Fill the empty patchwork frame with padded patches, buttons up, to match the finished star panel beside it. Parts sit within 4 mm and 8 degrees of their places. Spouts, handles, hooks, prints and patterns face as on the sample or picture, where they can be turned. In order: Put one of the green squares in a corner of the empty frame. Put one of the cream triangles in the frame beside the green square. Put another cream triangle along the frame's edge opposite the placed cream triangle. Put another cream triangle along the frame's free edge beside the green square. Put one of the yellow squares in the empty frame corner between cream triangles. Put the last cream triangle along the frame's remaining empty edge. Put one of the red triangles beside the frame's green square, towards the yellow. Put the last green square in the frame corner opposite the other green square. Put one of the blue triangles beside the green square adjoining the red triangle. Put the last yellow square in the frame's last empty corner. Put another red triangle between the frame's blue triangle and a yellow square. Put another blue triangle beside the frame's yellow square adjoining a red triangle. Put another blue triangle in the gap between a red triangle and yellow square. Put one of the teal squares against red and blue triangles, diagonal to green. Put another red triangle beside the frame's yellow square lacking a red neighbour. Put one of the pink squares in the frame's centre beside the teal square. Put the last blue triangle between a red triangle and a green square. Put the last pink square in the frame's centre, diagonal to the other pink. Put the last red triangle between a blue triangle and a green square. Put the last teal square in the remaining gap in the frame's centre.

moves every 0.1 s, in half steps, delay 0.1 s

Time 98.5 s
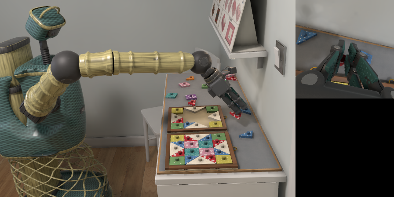C523 R572641548561579492489498401011e421585535

R396496513500470502500e404520427
R402502514500468502500
R416508510502470501500
R438516509502476501500
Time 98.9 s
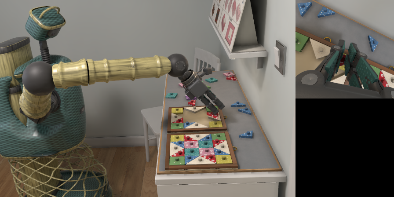C523 R551641550562578506511498401011e401588519

R459520508500482502500
R481516505500490502500
hold
hold
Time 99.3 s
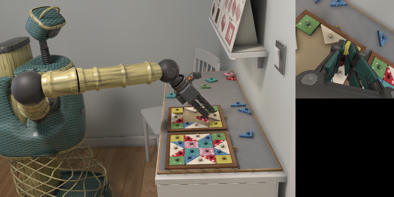C523 R544644551560579513522499402011e393594512

hold
R500510500
R500520500
R500524500
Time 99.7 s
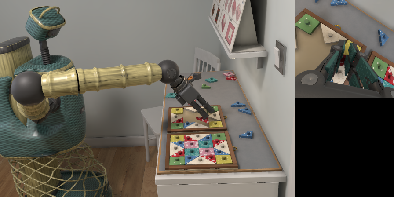C523 R544645551560579513522499402011e393594512

R500520500e503510495
R500516498e503510495
R501512496e503508497
R501506496e502504500
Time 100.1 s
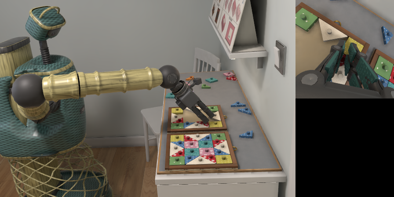C523 R544650550560579513522499402011e393596511

Re502502500
hold
hold
R500500502500500500513
hold
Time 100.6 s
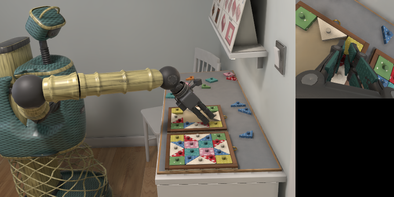C523 R544650550560579513522499402011e393596511

hold
hold
R500496502
R500480500
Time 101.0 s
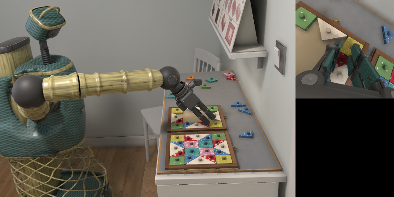C523 R544650550560579513522500402025e393596511

R502464500
R513454493499500502500
R529458483498500507500
R548474470498498509500e551498523
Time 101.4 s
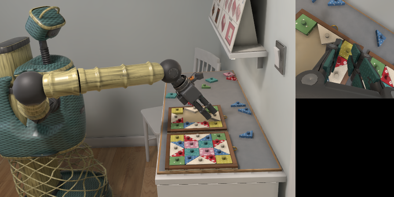C523 R546643548559580513522499402025e394594513

R562490460498496509500e566508525
R570502450497498511500e575512531
R574502449497498511500
R574500451496498509500
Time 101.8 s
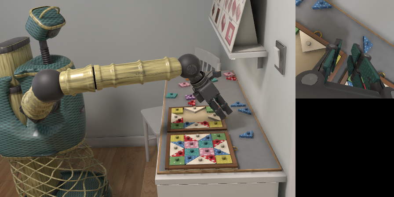C523 R560641539552585513524500403025e408595519

R574502449496498509500
R569504452496498509500
R560510461496498509500
R544512471496500507500
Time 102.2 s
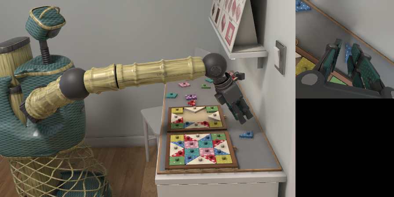C523 R575642529544589512527500404025e427599530

R529516483497500503500
R512510491498500500500
hold
R500498500
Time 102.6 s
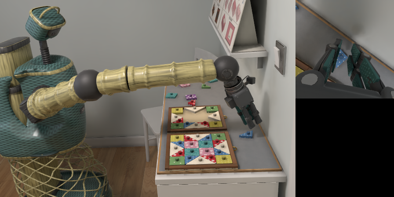C523 R581644525542590512527500404025e438604537

hold
R500502502
R500518502
R499534502e495514487
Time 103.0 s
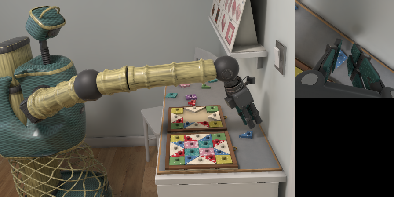C523 R581645525542590511527499404025e438604537

R498536500e494516485
R498524500e498510490
R501510504
hold
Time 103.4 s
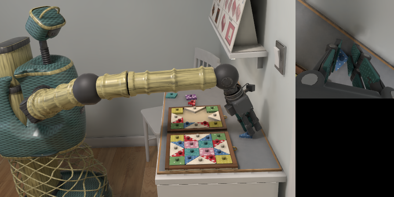C523 R580651525542590511527500404025e437606534

hold
hold
R499498502498500500475
hold
hold
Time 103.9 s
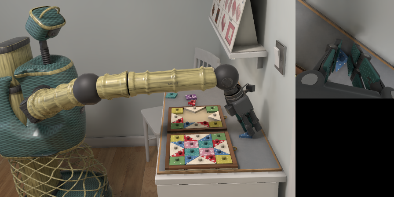C523 R581652525542590511527499404021e437606534

hold
R500490500
R500472500
R493458504500506500500
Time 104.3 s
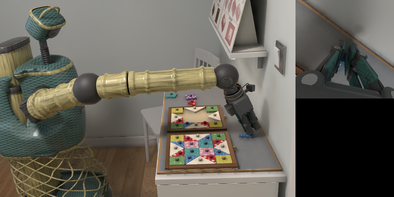C523 R581651525542590511527499404012e437606535

R480454511500516500500
R467460518500526500500
R461472526500532500500
R459486533500536500500e450452490
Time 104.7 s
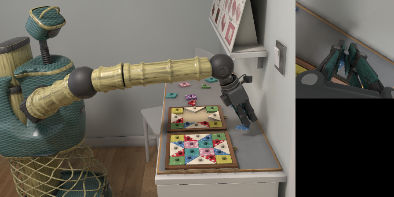C523 R577642527543590506516499401012e432598534

R457494533500538500500e453452495
R457498533502538500500e462452503
R460498537502538501500e470452511
R461498536500538502500e478452520
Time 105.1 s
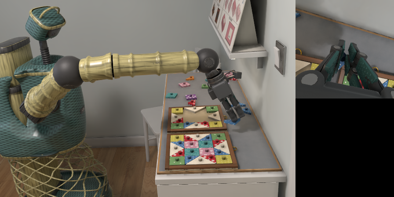C523 R568641534544590494488499401012e422587533

R465498535499540502500e482452527
R467498535500540500500
R469500534500538500500
R471500534500538502500
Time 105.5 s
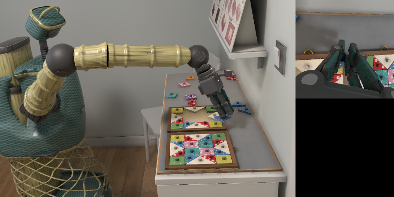C523 R560641541540590481459499409012e417577538

R473498533500538502500
R476498535500540502500
R477498534500538500500e509470545
R481502533500538500500e515476544
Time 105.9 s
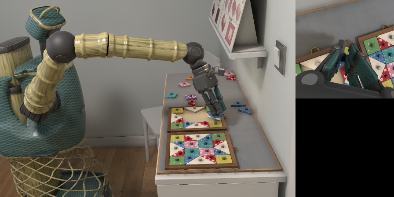C523 R554641548533590470435499424012e417568548

R484508527500538502500e520480547
R493510522500534502500e525488541
R502516516500526500500
R504518507500518500500
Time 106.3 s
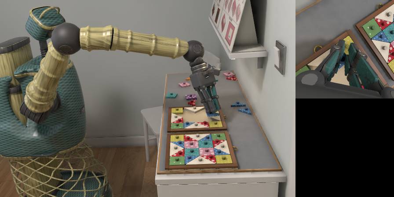C523 R550642554524590463416499445012e421564557

hold
hold
hold
R502508501
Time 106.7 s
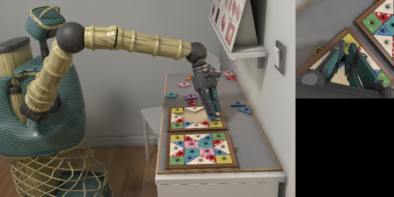C523 R551644555521590461412499452012e423564560

R502516501
R500520502
R500518502
R502516500
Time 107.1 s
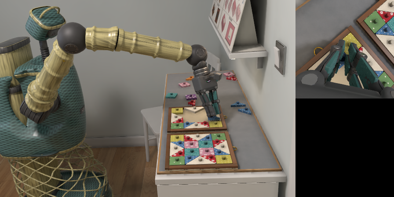C523 R551647555521590461412499452012e424564560

R505512497
R503506497
hold
hold
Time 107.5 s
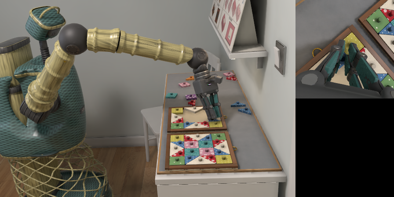C523 R552650554521590461412499452012e425565560

R500500502500500500513
hold
hold
hold
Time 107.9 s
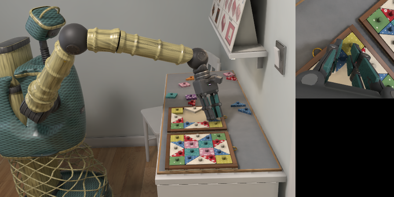C523 R552650554521590461412499452025e425565560

R500488500
R500472500e493496496
R500458508498494499500e487490497
R500454525495486497500e483484504
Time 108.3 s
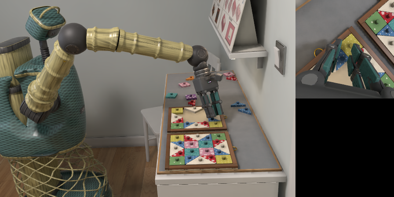C523 R552646554521590461413499451025e425565560

R511462547495478495500
R530480565492472494500
R547494575490468494500e521500526
R559500580492466494500
